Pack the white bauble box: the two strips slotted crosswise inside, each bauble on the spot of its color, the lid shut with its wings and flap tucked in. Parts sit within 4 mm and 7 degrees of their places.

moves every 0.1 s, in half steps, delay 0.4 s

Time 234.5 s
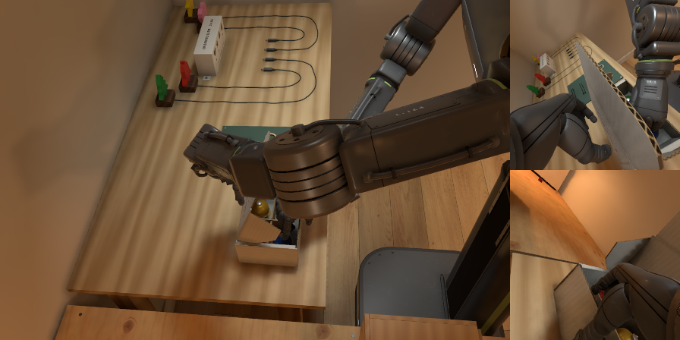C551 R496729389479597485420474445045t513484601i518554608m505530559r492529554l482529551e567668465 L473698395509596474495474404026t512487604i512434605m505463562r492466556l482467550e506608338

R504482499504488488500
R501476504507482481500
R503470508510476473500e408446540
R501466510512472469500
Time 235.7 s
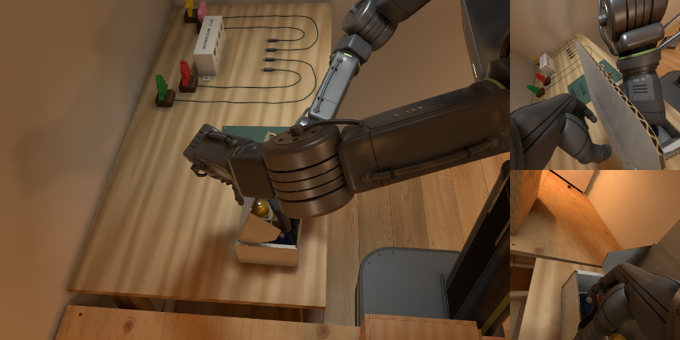C551 R497719391509599488427498431045t513484601i518553608m505530559r492529554l482529551e546655475 L473698395509596474495474404026t512487604i512434605m505463562r492466556l482467550e506608338

hold
hold
hold
hold
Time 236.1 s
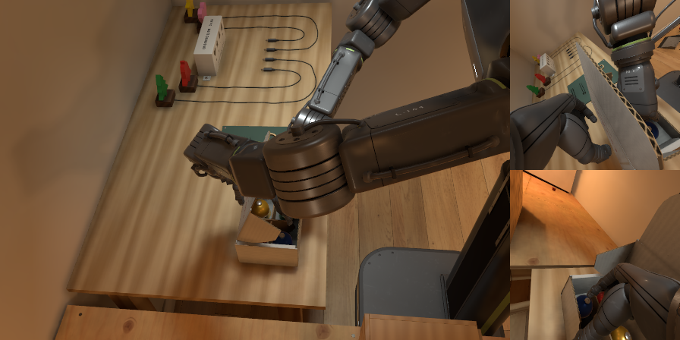C551 R498717392511597479419497441044t513484601i518552608m505530559r492529554l482529551e550657477 L473698395509596473495474404026t512487604i512434605m505463562r492466556l482467550e506608338

Ri501505501
Rt500501500i500514501m500501500
Rt500503501i498525499m500503502r500501500
Rt500504502i497530497m501504501l500502500
Rt499504502i495525495m501504502r500503503l500503499
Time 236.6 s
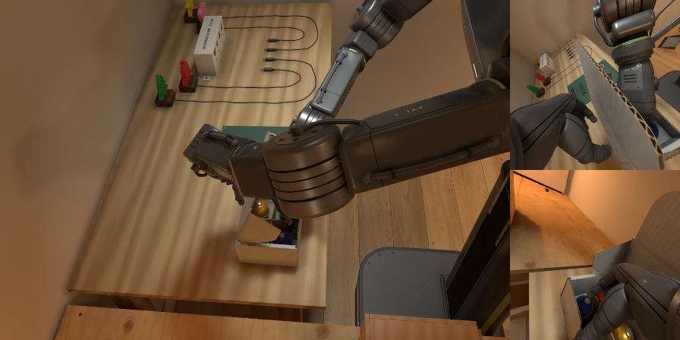C551 R498717392511597478418496443044t513484601i518552608m505530559r492529554l482529551e551658477 L473698395509596474495474404026t512487604i512434605m505463562r492466556l482467550e506608338

Rm500504502r500503502l500502500
Rr500503501l500501500
Rr500501500l500501500
Rr500501500
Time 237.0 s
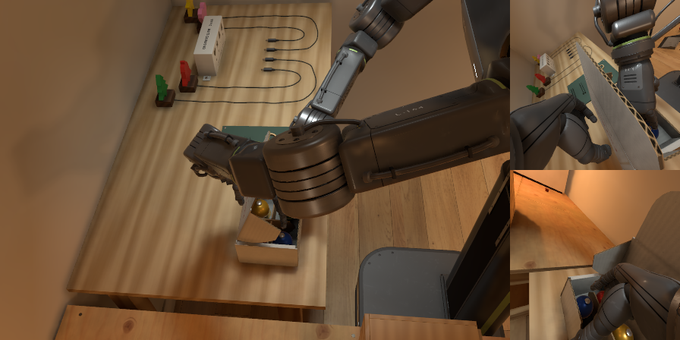C551 R498717392511597478418496443056t513487602i516577607m505534560r492530554l482530551e551658477 L473698395509596474495474404026t512487604i512434605m505463562r492466556l482467550e506608338

R500498498t500509501i500494501l500501500
R498498498500498502500t500515501i500489501
R495498495t500515501i500489501
R495498495500496502500t500512500i500488500
R495498495t500512500i500487500
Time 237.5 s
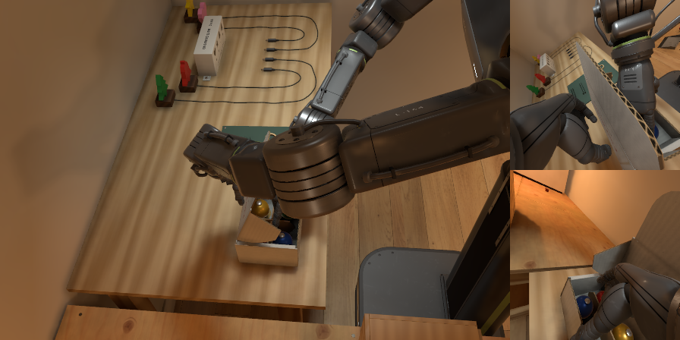C551 R498717392511597478418496443058t512491604i513588604m505537562r492533555l482532550e551658477 L473698395509596474495474404026t512487604i512434605m505463562r492466556l482467550e506608338

R495496495500496500500t500513500i500487500
R493496495500496500500t500512500i500488500
R493498495500496500500t500509500i500488500
R493500495500496502500t500501500i500498500
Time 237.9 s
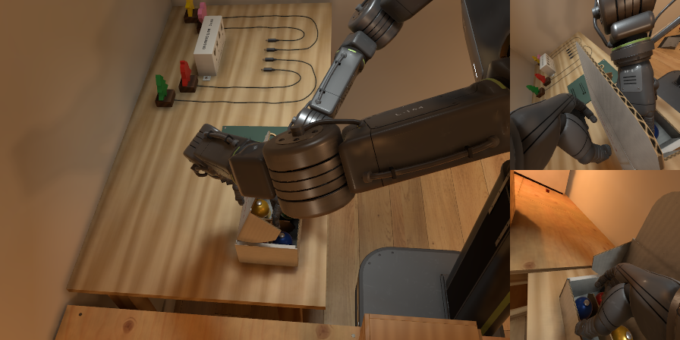C551 R497717391511597478418496442036t513507605i513574605m505537562r492533556l482532550e550657476 L473698395509596474495474404026t512487604i512434605m505463562r492466556l482467550e506608338

R493500495500496502500t500503499i500494499m500500499r500500499l501501499
R493500495t500501500i499498500m501500500r500501500l500501500
R493502495t500502500i500497500
R493504495t501509498i501492498m500500499r500500499l500500499
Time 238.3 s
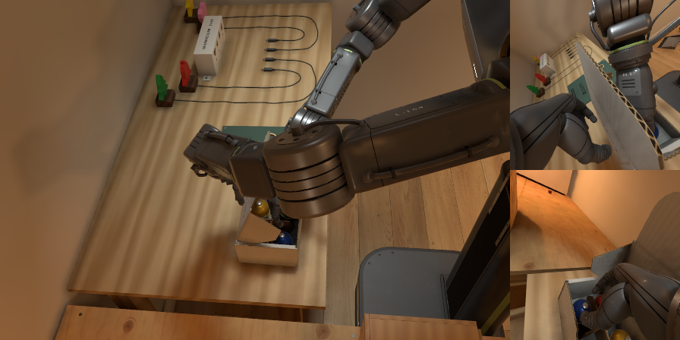C551 R496717390511597478420496440015t512520605i513559605m505537562r492533556l482532550e548656475 L473698395509596474495474404026t512487604i512434605m505463562r492466556l482467550e506608338

R493504493t500501500i500499500m500500501r500499500l501500500
R493506493t501507499i501494499m500500499r500500499l501500499
R493506493t499497501i499503501m500500501r500500501l500500501
R495512495t500503499i500497499r499500500l500499500
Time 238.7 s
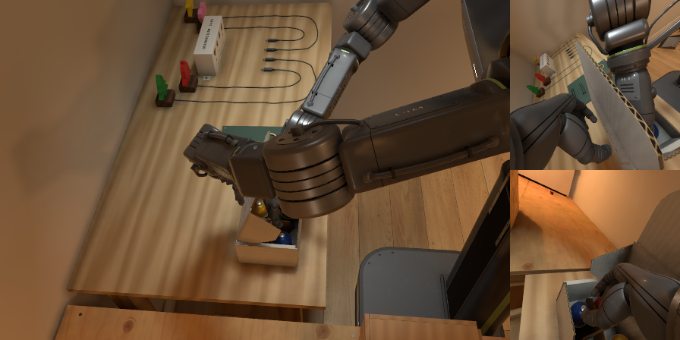C551 R494717389511597478421495440013t513521604i513557605m506537562r492534555l482533550e547656474 L473698395509596474495474404026t512487604i512434605m505463562r492466556l482467550e506608338

R496520497t499497501i499503501r500500501l500500501
R498526500
R500532500t500497501
R500532502
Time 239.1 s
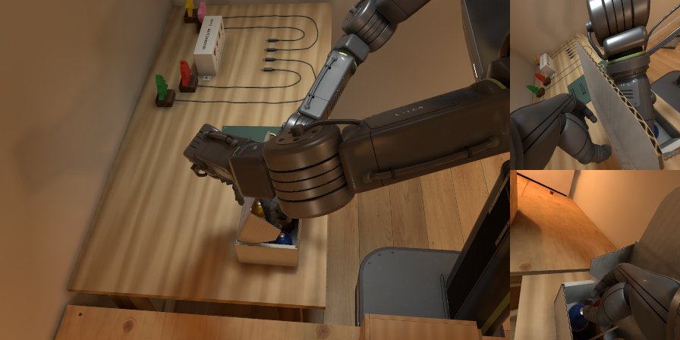C551 R493718388511597478421495440007t513526604i513553605m506537562r492534555l482533550e546656472 L473698395509596474495474404026t512487604i512434605m505463562r492466556l482467550e506608338

R502532500
R502526500
hold
R502506502
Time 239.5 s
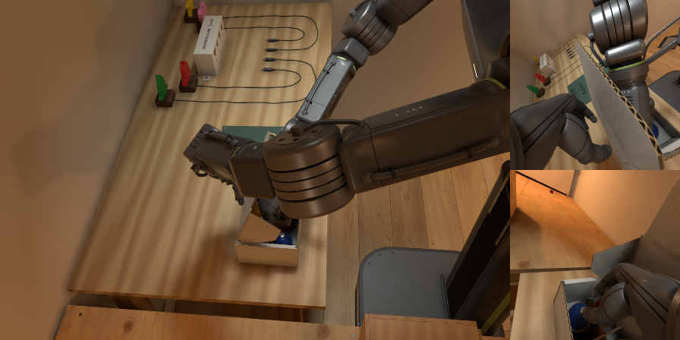C551 R492722388511597478421495439010t512523605i513555605m505537562r492534556l482533550e546656469 L473698395509596474495474404026t512487604i512434605m505463562r492466556l482467550e506608338

hold
hold
R502502502
R502506500
